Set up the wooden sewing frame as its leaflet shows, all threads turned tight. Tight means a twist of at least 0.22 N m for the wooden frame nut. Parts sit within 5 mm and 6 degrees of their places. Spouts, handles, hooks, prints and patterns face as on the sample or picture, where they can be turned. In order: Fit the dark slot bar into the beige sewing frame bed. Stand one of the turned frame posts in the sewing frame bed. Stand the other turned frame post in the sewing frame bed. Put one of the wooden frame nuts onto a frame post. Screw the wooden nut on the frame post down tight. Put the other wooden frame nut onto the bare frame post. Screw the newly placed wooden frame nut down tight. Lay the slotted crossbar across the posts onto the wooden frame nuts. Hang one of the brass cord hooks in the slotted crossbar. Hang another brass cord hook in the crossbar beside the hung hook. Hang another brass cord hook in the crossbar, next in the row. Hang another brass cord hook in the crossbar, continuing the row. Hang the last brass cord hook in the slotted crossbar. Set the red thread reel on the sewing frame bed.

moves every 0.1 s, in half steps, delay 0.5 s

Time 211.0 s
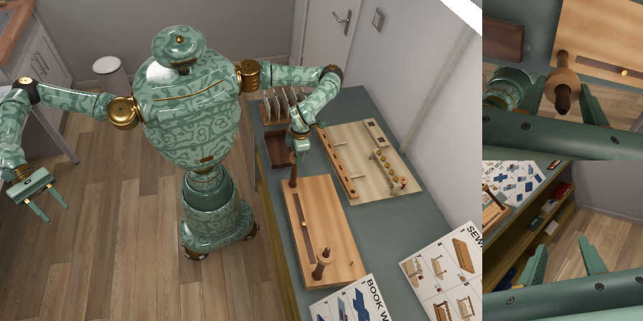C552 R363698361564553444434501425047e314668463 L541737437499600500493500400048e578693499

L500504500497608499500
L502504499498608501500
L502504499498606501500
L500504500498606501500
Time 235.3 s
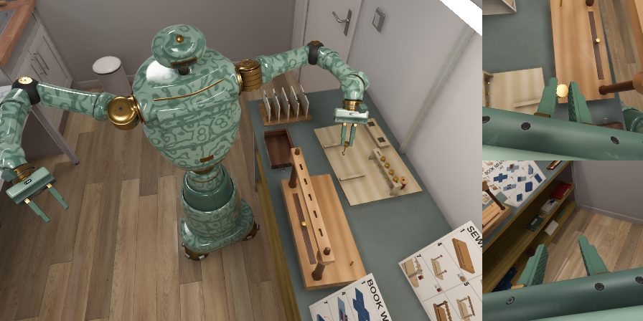C552 R363698361564553444434501425047e314668463 L580724438490579440401500517017e569695541

L414464456499504503500
L420472460501504502500e515474439
L431480465e509472445
L453496478e503480464
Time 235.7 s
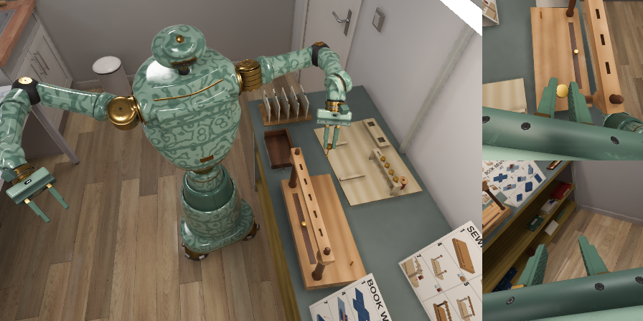C552 R363698361564553444434501425047e314668463 L564717430490580440402500518017e573692533

L474510489
L490510495
hold
hold
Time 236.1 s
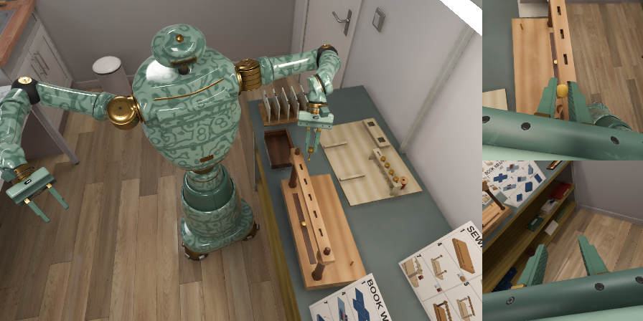C552 R363698361564553444434501425047e314668463 L545710420488580441402500520017e576686519

hold
L500506500497500499500
L502514499
L502518499499500498500
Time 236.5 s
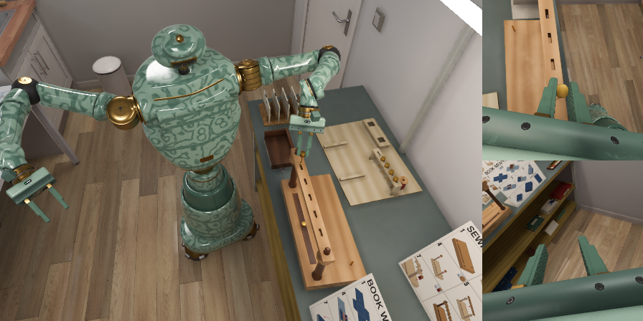C552 R363698361564553444434501425047e314668463 L543712419488580441402500520017e577685517

L500516500
L500512500
L501510502
L501506502
hold
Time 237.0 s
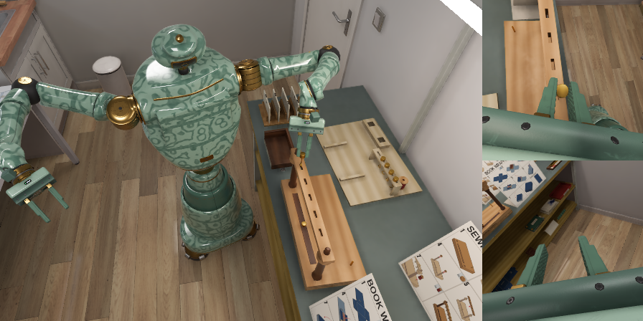C552 R363698361564553444434501425047e314668463 L543714419488579440402501520017e577686518

hold
L500514500
L500528500
L500538500
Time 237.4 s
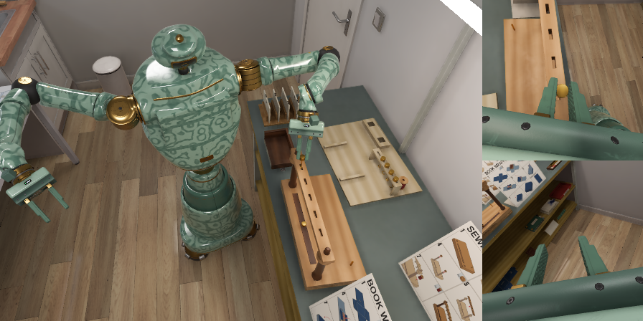C552 R363698361564553444434501425047e314668463 L543717419489579440402501520017e577687518

L500542500
L500534500
L501524502497500499513
L501512502
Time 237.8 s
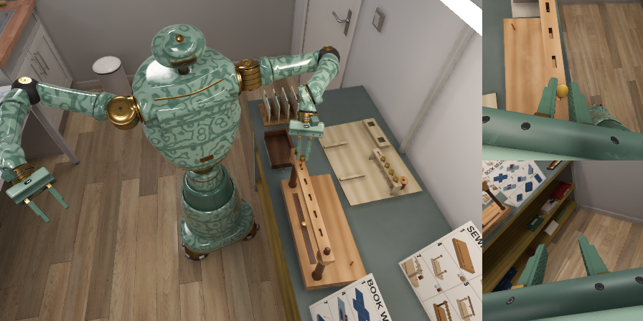C552 R363698361564553444434501425047e314668463 L543720419489579440402501520017e577688519

hold
hold
hold
hold
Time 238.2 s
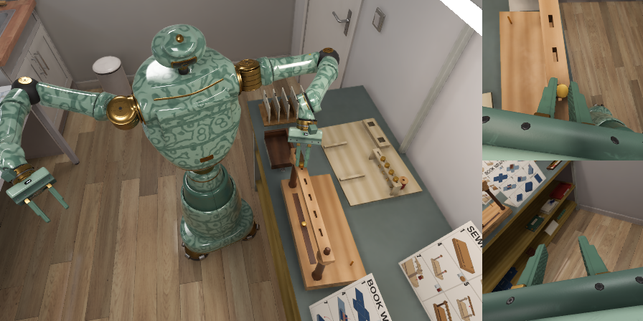C552 R363698361564553444434501425047e314668463 L543728419489578439402502520019e577689519

L501484504
L505466509
L524466518500496500500
L548480529498494501500
L572502536496492501500
L588522539496490500500
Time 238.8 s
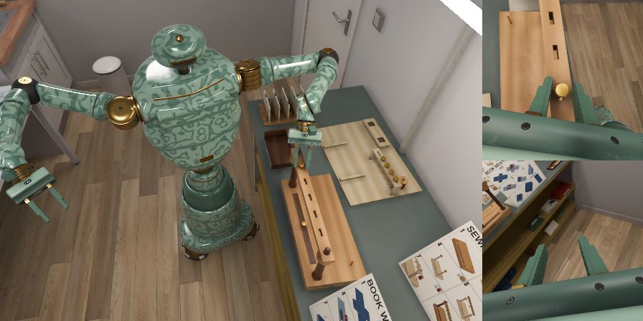C552 R363698361564553444434501425047e314668463 L543728419489578439402501520030e576689520

L592534539496490500500
L591536540496492500500
L591538540496492500500e477514545
Re500500500 L590540538496490501500e481516535
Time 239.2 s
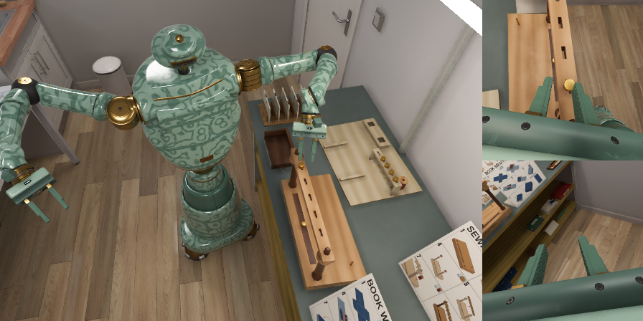C552 R363698361564553444434501425047e314668463 L553723425491577437401501516030e574691529

L590538538496490501500e484514525
L590538538496492500500
L589540541496492500500
L591538540496490500500
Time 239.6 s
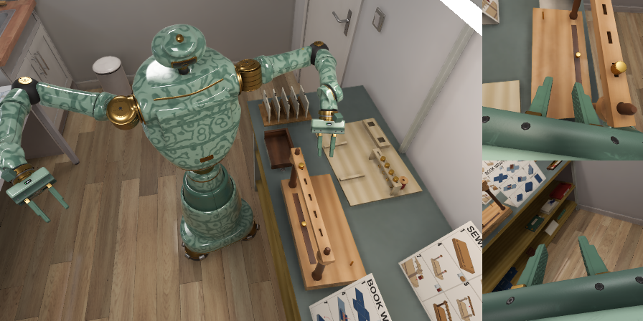C552 R363698361564553444434501425047e314668463 L571730432494575434401502510030e569694542

L590538538496490500500
L590540538497492499500
L590540538497492499500e507508484
L589542536496490500500e511508479
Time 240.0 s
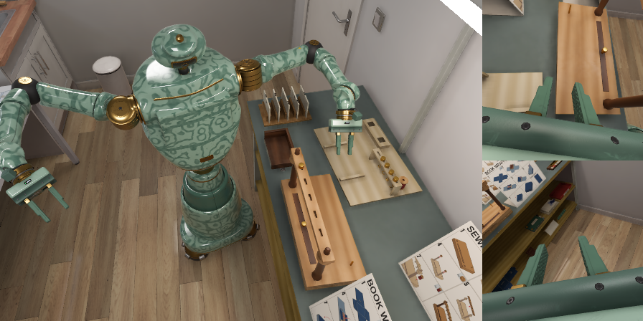C552 R363698361564553444434501425047e314668463 L591739441498573432400501504030e566697547

L587544535496490500500e514504471
L585546536496490500500
L578546530497492499500
L567546523497492499500
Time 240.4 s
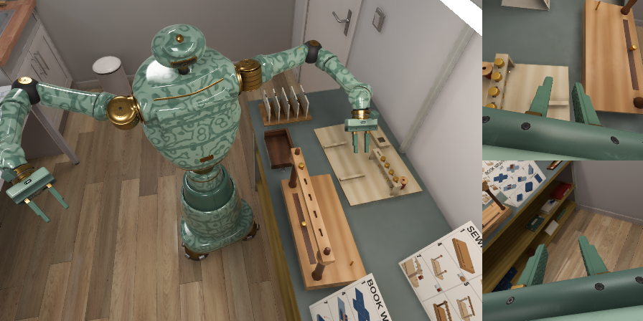C552 R363698361564553444434501425047e314668463 L611748449502571429400501497030e567697545

L546538514
L525530503499496498500
L508518499
hold
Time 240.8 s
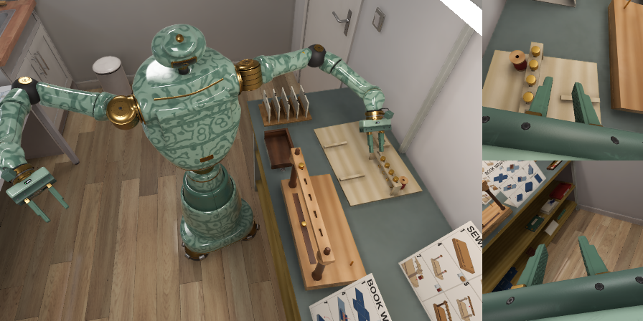C552 R363698361564553444434501425047e314668463 L630758457507568427400500490030e571697536

hold
hold
hold
hold
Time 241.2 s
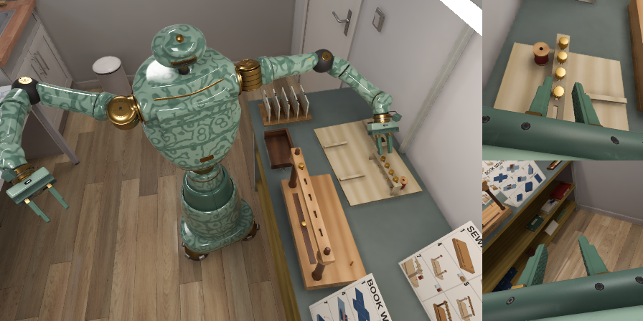C552 R363698361564553444434501425047e314668463 L639766460510567427401500487030e575696527

L499514498
L499528496
L500530494501500502500
L500524494
L499514496
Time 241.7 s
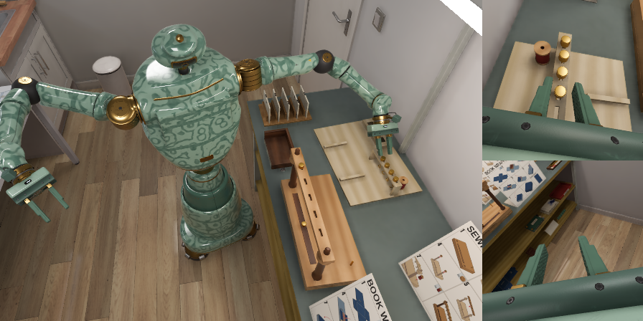C552 R363698361564553444434501425047e314668463 L639766460510567427401501486030e575696527

hold
hold
L500498500500500500479
hold
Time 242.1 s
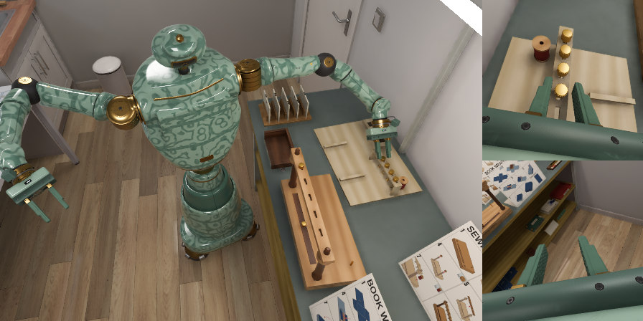C552 R363698361564553444434501425047e314668463 L639772458510567427401500486030e576697522

hold
hold
hold
hold
L502484499
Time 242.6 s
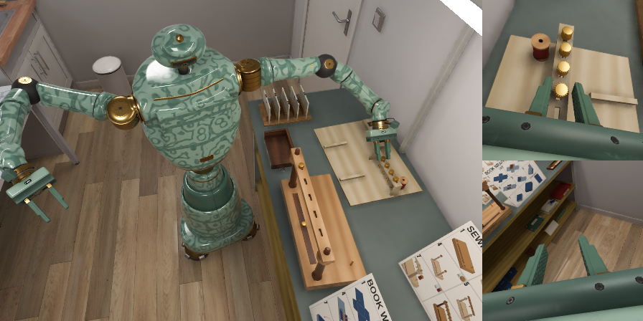C552 R363698361564553444434501425047e314668463 L639772458510567427401500486018e576697522

L502468499
L500458500
L500456500
L500454500
L497456499
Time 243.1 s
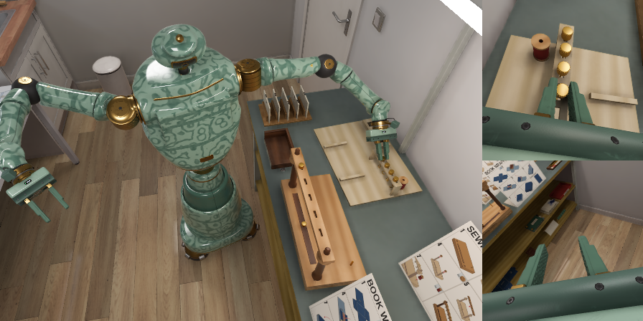C552 R363698361564553444434501425047e314668463 L639770458510568427401500486017e576697522

L492454495
L481452490e491500531
L459452477500502500500e487498539
Re502498499 L437450464e482496541
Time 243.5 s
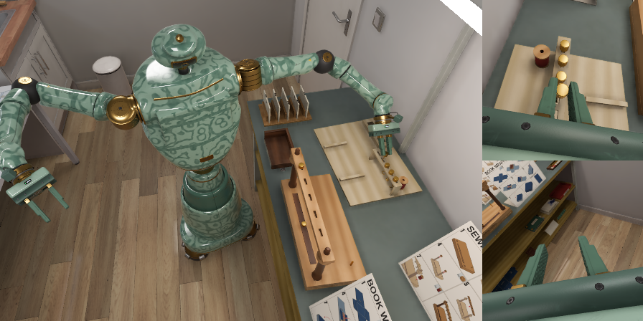C552 R363698361564553444434501425047e314668463 L639761458510568427401500486017e574696528

L425450456500502500500e483498539
L420450454498504501500
L418452450
L417458451
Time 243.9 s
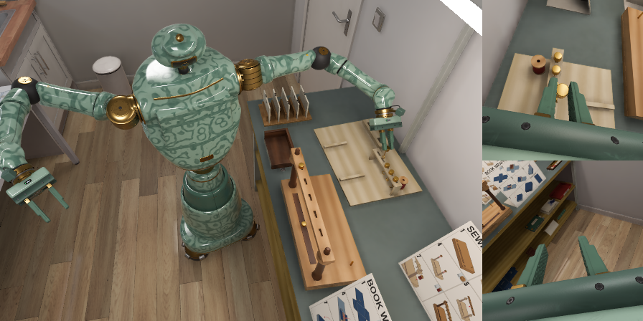C552 R363698361564553444434501425047e314667463 L633750454510568427401500487017e572696536

L415458452501502502500
L415458452
L417460451498504501500
L417460451
